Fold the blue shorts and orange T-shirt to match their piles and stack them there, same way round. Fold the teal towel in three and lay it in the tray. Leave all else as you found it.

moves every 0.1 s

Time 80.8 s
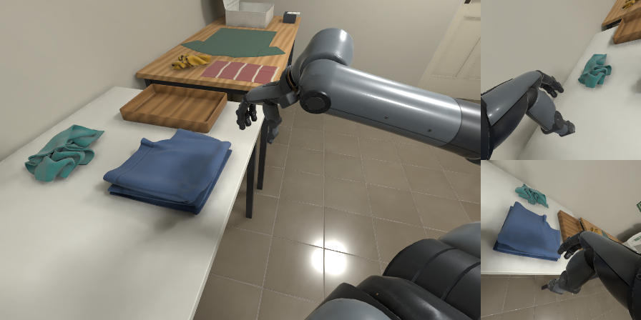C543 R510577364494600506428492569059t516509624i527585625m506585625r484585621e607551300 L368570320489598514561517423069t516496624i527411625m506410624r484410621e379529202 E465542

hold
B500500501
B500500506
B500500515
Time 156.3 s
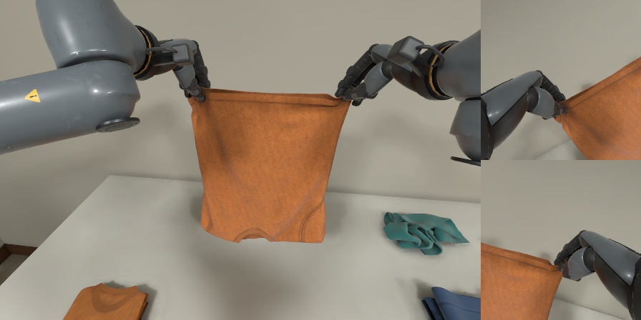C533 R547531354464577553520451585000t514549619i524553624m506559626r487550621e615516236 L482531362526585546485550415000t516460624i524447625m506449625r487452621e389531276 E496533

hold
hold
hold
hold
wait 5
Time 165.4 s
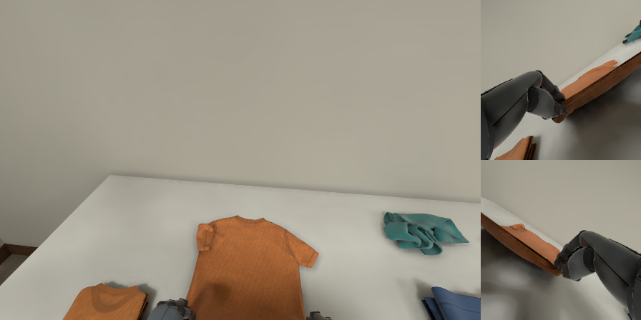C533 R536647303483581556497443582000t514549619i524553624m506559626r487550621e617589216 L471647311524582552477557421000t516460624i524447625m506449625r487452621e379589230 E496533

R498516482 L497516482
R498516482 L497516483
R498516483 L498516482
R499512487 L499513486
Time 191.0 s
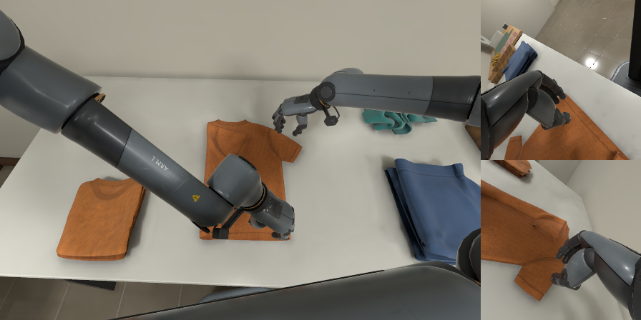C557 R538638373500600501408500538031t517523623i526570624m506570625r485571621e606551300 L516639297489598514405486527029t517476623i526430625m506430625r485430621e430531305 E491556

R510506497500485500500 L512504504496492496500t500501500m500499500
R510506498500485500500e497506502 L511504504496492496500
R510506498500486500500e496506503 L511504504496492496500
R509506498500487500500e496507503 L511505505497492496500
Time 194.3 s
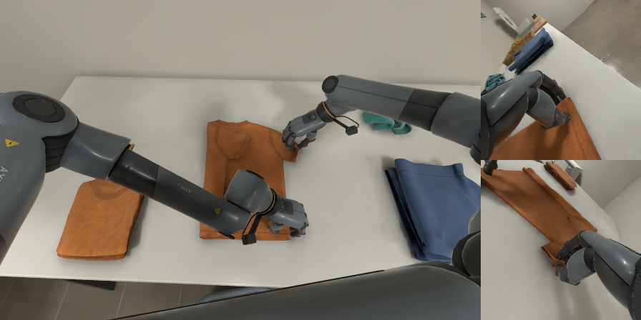C556 R548654369500600500400500495004t518542619i525561622m506564623r486564621e600564303 L530655300500600500400500504027t517475623i525431625m506431625r485431621e428560304 E491556

Rt499495502i500500501r500496500
R501503500t499493503i500501501m500500501 L499503500
Rm500500501r500497500 Lt501500501
Rt500496501
Ri500502501m500500501 Li500502500m500502500r500502500
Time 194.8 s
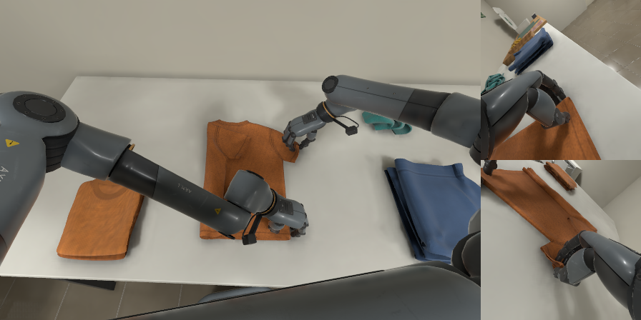C556 R548654370500600500400500495011t517535622i525561623m506563623r486560621e600564303 L530655300500600500400500504027t516475623i525431625m506431625r485431621e428560304 E491556

Rt500497501i500503501m500501501r500501500 Lt501496499i500503499r501506500
R501504500t500495501i500504501m500503501r500505500 L500502501t502487497i499508498m500505499r501507500
Rt500494501i500505501m500504501r499507500 Lt502481494i499511497m500506498
R501503500t500495501i501506501m500505502r499506500 L500502501500500499500t501487496i499507498r500503500
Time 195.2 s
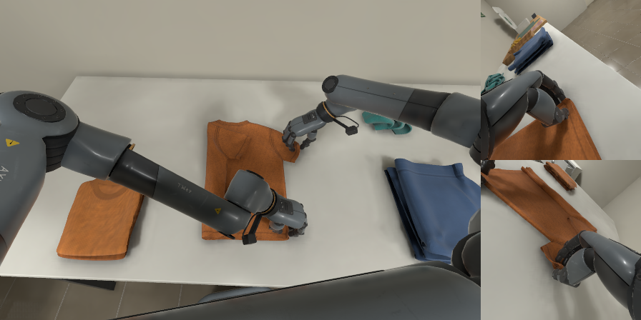C556 R548654370500600500400500495017t517530623i525562624m506563623r486564621e600564303 L530655300500600500400500504009t518464621i525439623m506436624r486437621e429560304 E491556

Ri501506501 Lt500498500i500502500m500502500r500502500
Ri501506501m500505502 L500501501t500505502i500498501r500502500
L500502500t500506503m500499501r500503500
Ri500504501m500505502 L499503500t499506502i500498501
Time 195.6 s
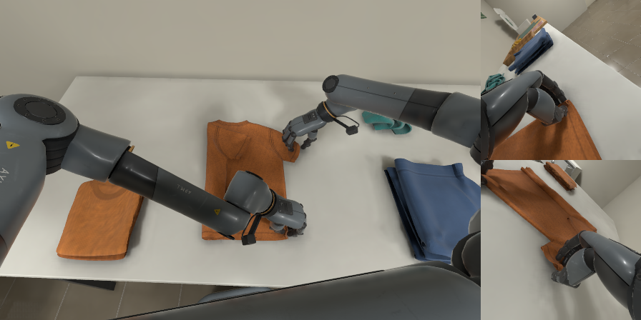C556 R548654370500600500400500495023t517527624i525566624m506565624r486567621e600564303 L530655300501600500400501504006t518461620i525441623m506438623r486440621e428561304 E491556

R499503499
Rt500502500i500500501m500501502r500498500 Lt499506502i500499501r500501500
Rt500505499i500498500m500501501r500495500 Lt500506502i500499501r500499500
Rt500503500i500498500m500500501r500497500 L499503501t500507503i500497501m500498501r500496500
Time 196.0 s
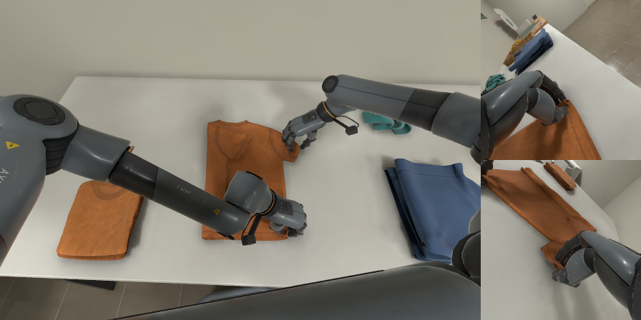C556 R548654370500600500400500495021t517528624i525567625m506566624r486565621e600564303 L530655300501600500400501504008t517463621i525439624m506437624r486441621e428561304 E491556

Rt500504499i500497499m500499500r500496500 Lt499508503m500500501r500495500
Rt501511497i499492498m500497499r500497500 Lt499508503
R502503500t502520493i499488496m500495498r500497500 Lt499509502
R502503500t502522492i499487496m500494499 L498503501t499506502i500502500m500502500r500502500
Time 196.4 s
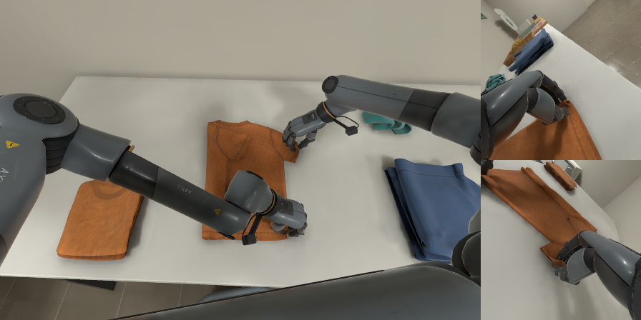C556 R548654369500600500400500495001t518542620i525559623m506561622r486560621e600564303 L530655300501600500400501504012t517465623i525437625m506437625r486437621e428561304 E491556

Rt503521490i499487495m500494498r500498500 Lt500499500i500503499m500502499r501506500
R500503500 Lt501492498i500506498m500503499
Rt503515493i499488496m500496499r500498500 Lt501489497i499507498m500504499r500504500
Rt502511495i499490497m500497500 L500502500t501492498i500504499m500502499
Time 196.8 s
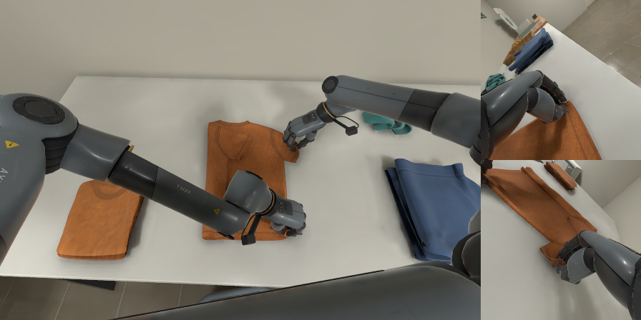C556 R548654370500600500400500495000t517544620i525559623m506559622r486558621e600564303 L530655300501600500400501504001t517459621i524442623m506441624r487443621e428561304 E491556

Rt502508497i499491497m500498500r500498500 Lt500498500i500501500r500502500
Rt502509497i499491497m500497500r500498500 L500502501t500498500i500502500m500501500
R501503500 L500503501t501493498i500505499m500503500
Rt502510496 Lr500501500
Rt502509496r500499500 Lt501495499i500504499r500502500
Rt502512496i499489497m500497499 L500502501
Rt504521490i499484494m500494498 Lt501491497i499507498m500504499
Rt504523488i499483493m500493497 L500503501t501488495i499509497m500505498r500501500
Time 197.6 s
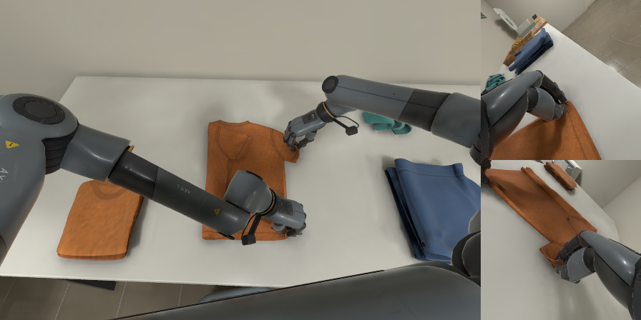C556 R548654370500600500400500495000t517544620i525558624m506558623r487555621e600564303 L530655300501600500400501504000t517458622i524442624m506443624r487446621e428561304 E491556

Rt504524487i499482492m500492497r500499500 Lt503478490i499515494m500508497r500502500
Rt504523488 Lt504473486i499518492m500509496
hold
Rt505523488i498482492r500499499 Lt504474486i498518492m500508496
Lt504474486
Rr500499500 Lm500509496
Li498519492
hold
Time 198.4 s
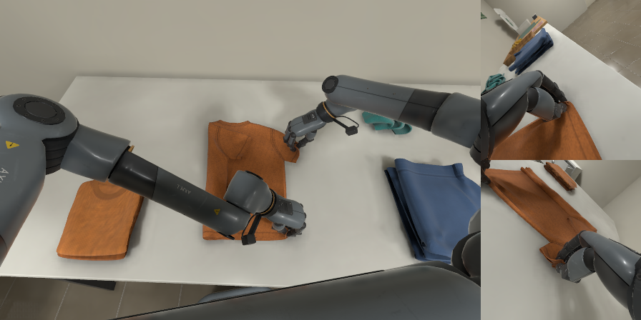C556 R548654370500600500400500495000t516545620i525558624m506558623r487554621e600564303 L530655300501600500400501504000t517456621i524443624m506445624r487448621e428561304 E491556

Lt504473486r500501500
hold
R501503500
R498498500500500498500 L498500500500500499500
R494492500501499496500 L497497500500500497500
R490488500501499495500 L497494501500500496500
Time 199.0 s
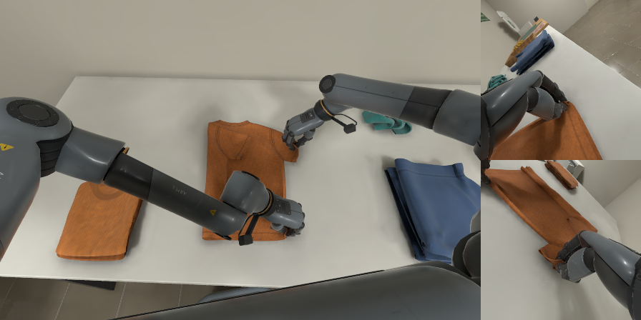C557 R546652369504600501400504494000t516545620i525558624m506558623r487553621e600562303 L529654299504600500400504504000t517456622i524443624m506444624r487448621e425562302 E491556

R488485500501499495500 L496493500500500496500
R487485500501499495500 L495493500500500495500
R487487500500499494500 L495493500500500495500
R486487501501498494500 L495494500500500495500
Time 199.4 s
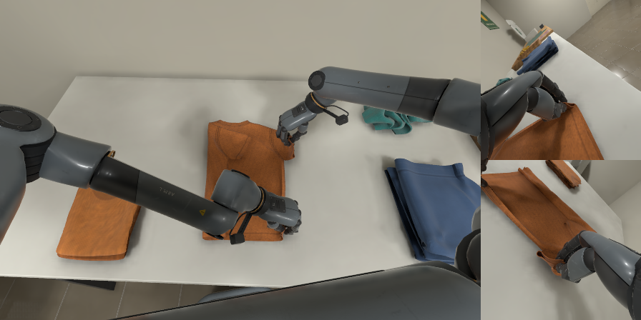C557 R541646370512599502401513492000t516545620i525558624m506558623r487553621e599558305 L527651300511599500401511504000t517455622i524443624m506445624r487449621e420563301 E491556

R485488500501498494500 L495495500500500495500
R484489499501499494500 L494495500499500494500
R483489500501499493500 L494495500500500494500
R482490500501499493500e488491511 L494496500500500494500
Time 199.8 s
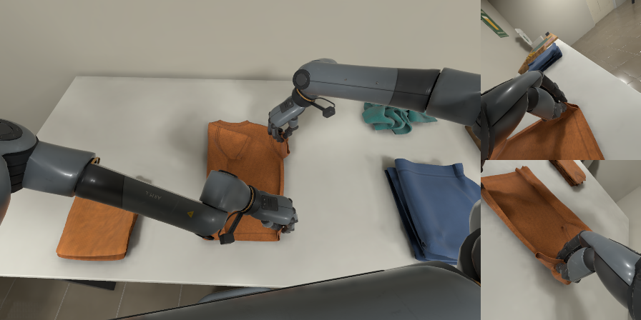C557 R534641370522597503403522491000t516545620i525558624m506558623r487553621e596555308 L525649300519598500402519504000t517455622i524443624m506445624r487449621e413565297 E491556

R480490500501498493500 L493496500500500494500
R479490500501498493500 L492496501499500494500
R479490500501499493500 L492497501500500493500
R478492500501498493500 L492498500500500493500
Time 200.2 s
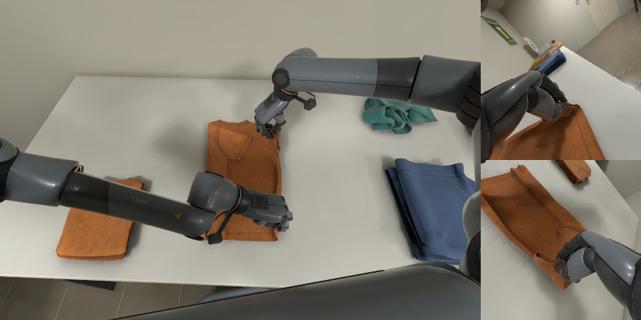C557 R527637370531595505406531489000t516545620i525558624m506558623r487553621e590552312 L522647300528596499404528504000t517455621i524443624m506445624r487449621e407567293 E491556

R477494500501498492500 L492498500499500493500
R477496500502499492500 L492498501500500493500
R478499500502499493500 L492499501500500493500
R479501500501498493500 L492501500499500493500
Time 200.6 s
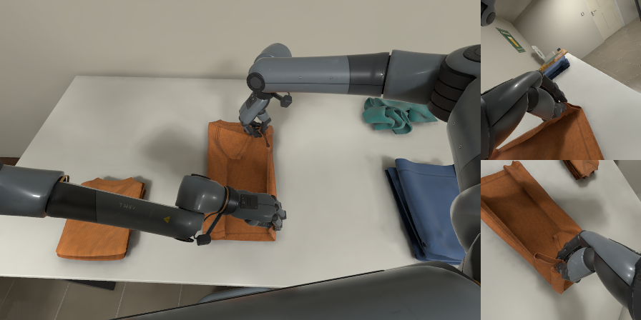C557 R516635370543590508411544488000t516545620i525558624m506558623r487553621e581552317 L519646300539592498408539504000t517455622i524443624m506445624r487449621e402569288 E491556

R479503500501498492500 L492502500500499494500
R478506500501498492500e471500509 L492502500500499494500
R478507500501498492500 L491502500500500493500
R479508500502498493500 L491502501500500493500
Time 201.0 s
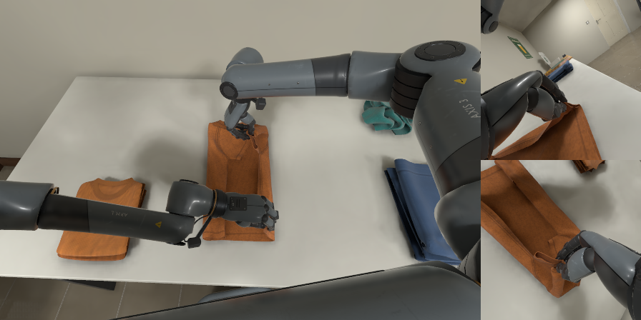C557 R508637370552585510417553486000t516545620i525558624m506558623r487553621e568553322 L516647300547588498412547503000t517455621i524443624m506445624r487449621e398572283 E491556

R480510499502498493500 L492502500500500493500
R481509500501499493500 L493502500500500494500
R482509500501499493500 L493503500500500494500
R483510500501498494500 L493503501500500495500
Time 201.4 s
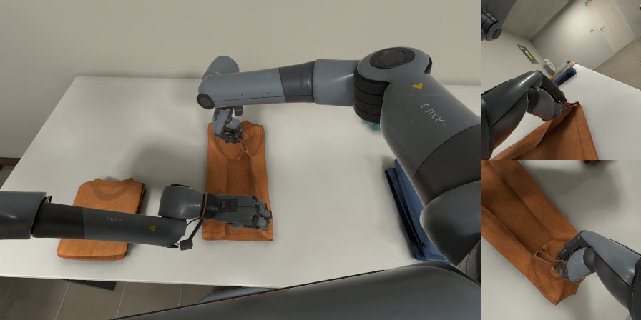C557 R500641370561578513423562485000t516545620i525558624m506558623r487553621e555556323 L513648300556583498417556503000t517455621i524443624m506445624r487449621e395574280 E491556

R484510499501498495500 L494503500499500495500
R485510500501499496500 L495503500499500495500
R486510500501499496500 L495504500500500496500
R487511499501499495500 L495504500500500496500
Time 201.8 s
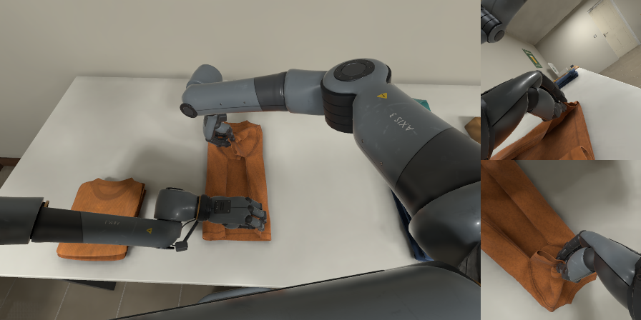C557 R492646370567573515429569484000t516545620i525558624m506558623r487553621e544560322 L510649300562579498421562503000t516455621i524443624m506445624r487449621e394576278 E491556

R488510499501499496500 L495504500500500497500
R492506500501499498500 L497503500500500498500
R498502500 L499501500
hold
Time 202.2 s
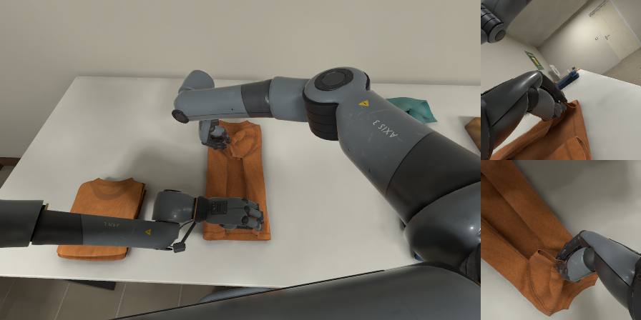C557 R490648370569570516431571484000t516545620i525558624m506558623r487553621e538563320 L509650300564577497423564503000t516455621i524443624m506445624r487449621e394577277 E491556

R501500500500500500500
hold
R499500499
hold
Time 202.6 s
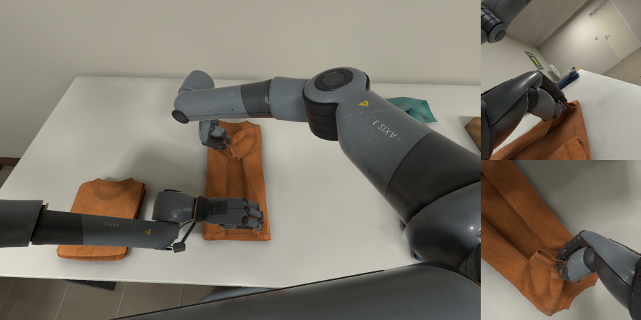C557 R490649370569570516431571484000t516545620i525558624m506558623r487553621e537563320 L509650300564577497423564503000t516455621i524443624m506445624r487449621e394577277 E491556

hold
hold
hold
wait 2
R497501500500500499500 L498501500500500499500
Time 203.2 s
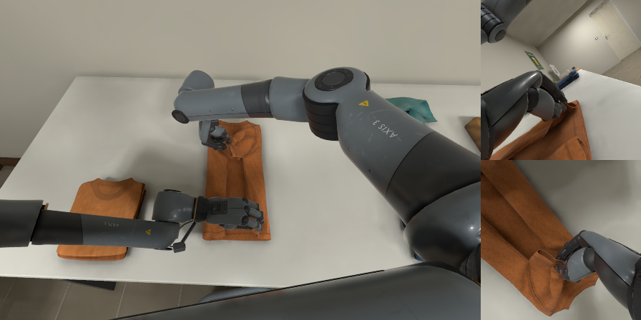C557 R490649370569570516431571484000t516545620i525558624m506558623r487553621e537563320 L509650300564577497423564503000t516455621i524443624m506445624r487449621e394577277 E491556

R494502500500500498500 L495502500
R492503501500500498500 L493502500500500498500
R492504501501500498500 L493502500
R492504500501500498500 L493502499500500498500
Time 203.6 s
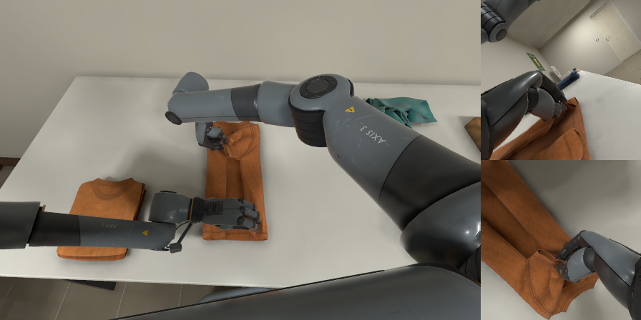C557 R487650371571568516433573485000t516545620i525558624m506558623r487553621e531565318 L507651300566575497425566503000t516455621i524443624m506445624r487449621e394577276 E491556

R494502500501500498500 L494501499
R497501500 L497501500500500499500
Lm500509496
hold
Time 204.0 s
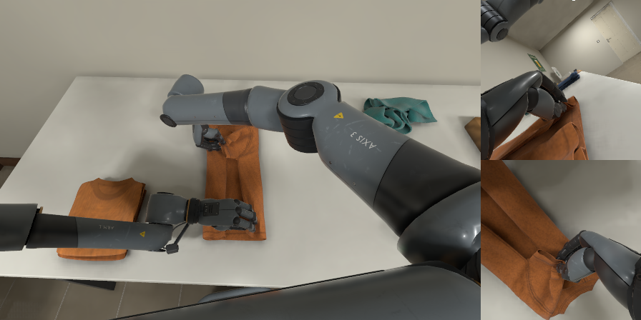C557 R485650371573567517435574485000t516545620i525558624m506558623r487553621e528566316 L505652300567574497426567503000t516455621i524443624m506445624r487449621e393577276 E491556

R500500500
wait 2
Rt504519491i499483494m500493498 L500499500t504476488i499517493
R500499500t504517492i499485494m500494498 Lt502488495i499511496m500505498r500498500
Rt504515493i499487495m500495498 L500499500t501503500i500502499m500499500r499494500
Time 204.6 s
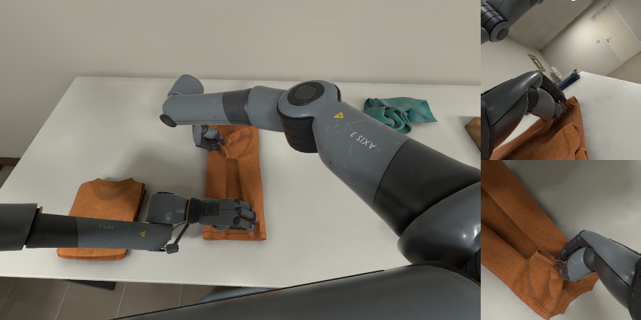C557 R485650371572567517435574485000t516545620i524558624m506557624r487553621e528566316 L505651300567574497426567503000t516456622i524444624m506445624r487447621e393577276 E491556

R500499501t502505498i499492497m500498499r500503500 Lt500509502i500498500m500497501r499493500
R499499501t501492502i500501500m500502501r499507500 L499499500t500511502i500496500m500495501r499493500
R499498500t501488503i500503500m500504501r499507500 L499498500t500510502i500496501
Rt501486503i501506500m500506501r499507500 Lt500505500i500496500m500496500r500497500
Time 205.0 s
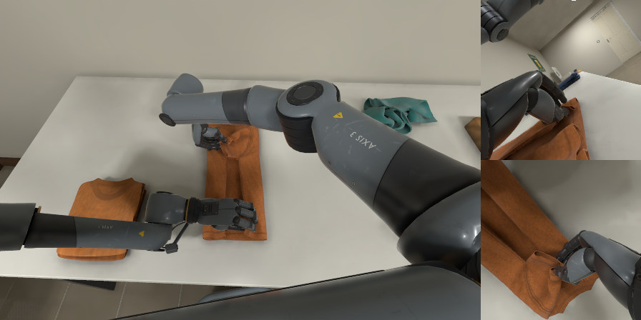C557 R485650371572567517435574485007t517536623i525559624m506560624r486560621e527566316 L505651300567574497426567503011t517468624i525440625m506440625r486440621e393577276 E491556

R500499500m500504500 L500499500i500498500m500498500
R500499500i500504500m500504500r500504500 L500499500t500501500i500498500m500497500r500497500
Rm500502500 Li500498500
R500499500 L500499500m500499500
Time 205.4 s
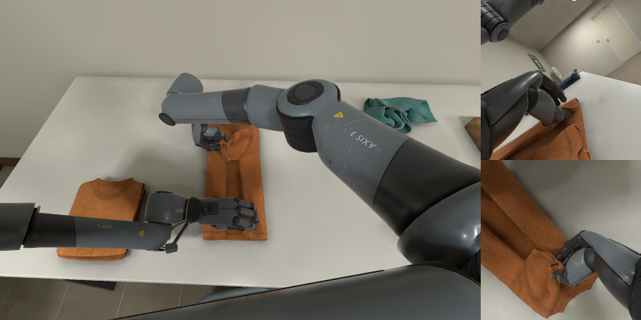C557 R485649371572567517435574485019t517529624i525564624m506564624r486565621e527565316 L505650300567574497426567503016t516469624i525437624m506437625r486437621e392576276 E491556

hold
hold
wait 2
R495500500t500499499i500502500m500502500r500501500 L495500500t500502500i500499500m500499500r500499500
R491499499t500498499r500502500 L491499500i500498500m500498500r500498500
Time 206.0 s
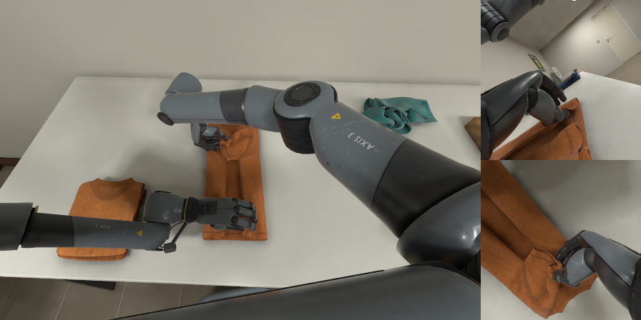C557 R483649371572567517435574485020t517528623i525566624m506565624r486566621e526566316 L503650300567574497426567503017t516470624i525436624m506436625r486436621e392576275 E491556

R489498499t500497500i500502500m500503500r500503500 L489499499t500503500i500497500m500497500r500497500
R489498500t500497500i500503500m500503500r500503500 L488499499i500498500
R488497500499499503500 L488498500501500503500t501502500i500498500m500498500
R488495501498499506500t500498500i500502500m500502500r500502500 L488496500501500505500t501502500i500498500m500498500r500498500
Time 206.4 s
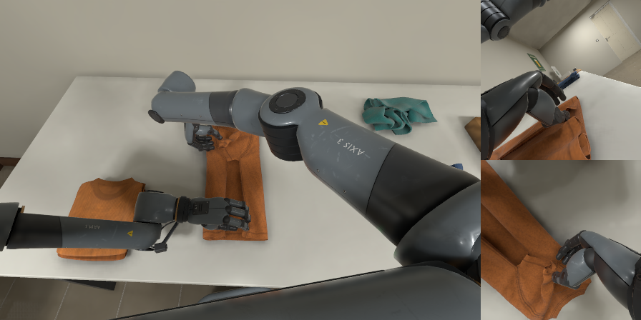C557 R479649371571568516434573484026t516526623i525568624m506568624r485569621e520566313 L499650300566575498425566503022t517473624i525434624m506434625r486433621e390573274 E491556

R489494501498500507500m500502500 L487496501500500506500
R489493501498500508500t500498500i500501500r500501500 L488495500500500507500t500502500
R493492501498501508500r500501500 L490494500500500507500i500499500m500499500
R496491501499502508500e517490512 L492493500500500506500i500499500m500499500r500499500
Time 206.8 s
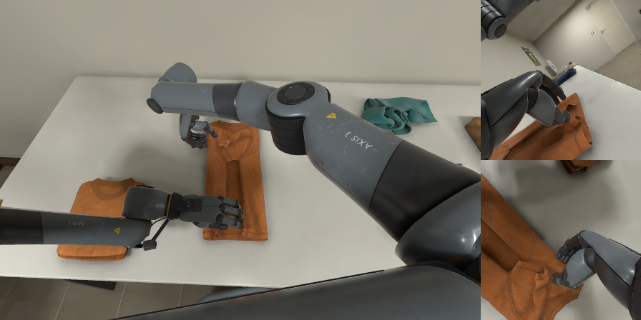C557 R474646371563576514426565482029t516524623i526570624m506570624r485570621e522565315 L493648301558582498418558503026t517475624i525432624m506432625r486432621e386566274 E491556

R498491501499502508500 L493491500500500506500
R500490500498502508500 L494491500500500506500t500501500i500499500m500499500
R500490500498503508500 L495491500500500505500
R500489500499503508500 L496490500500500505500i500499500m500499500r500499500
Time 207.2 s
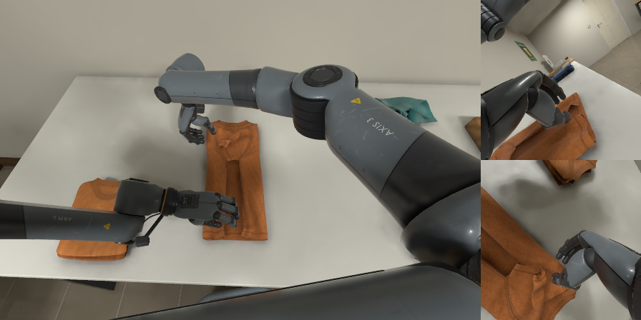C557 R473641371552585510417553485030t516523623i526570624m506570624r485570621e531561319 L490643301550587499413550503028t517475624i526431624m506431625r485431621e384559274 E491556

R500489500499502507500 L496489500500500505500t500501500
R500489500498502507500 L497489500500500504500
R501489500498503507500 L498489500500500504500
R501490500499502506500 L499490500500500504500
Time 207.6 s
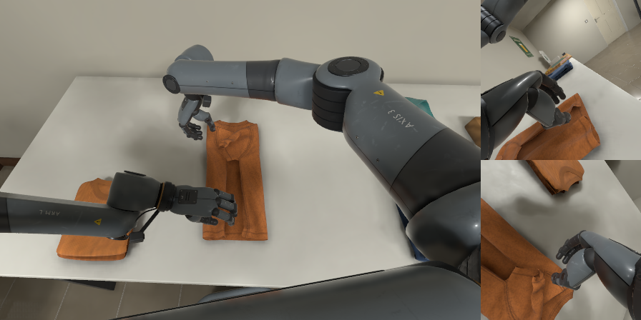C557 R473636371543590507411544487030t516523623i526570624m506570624r485570621e539559321 L488639301544590499410544503029t517476624i526430624m506430625r485430621e383552274 E491556

R501494500499501503500
hold
L500500499
hold
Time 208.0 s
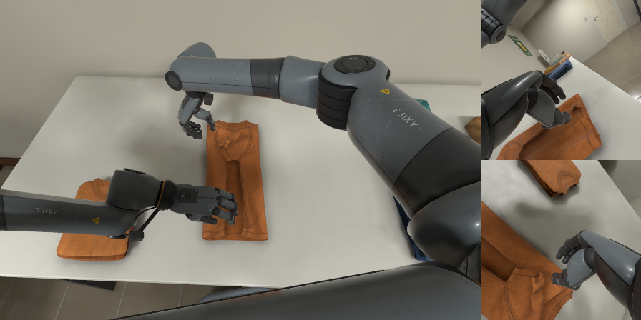C557 R473635371542591506410542487030t516523623i526570624m506570624r485570621e541558322 L488638301543590499410543503029t517476624i526430624m506430625r485430621e383550274 E491556

R501500500501501501500 L500500500
R505499500501504503500 L500500500499497502500
R509500500502507505500 L499500500498494503500
R511500499502508507500 L499499500498493503500
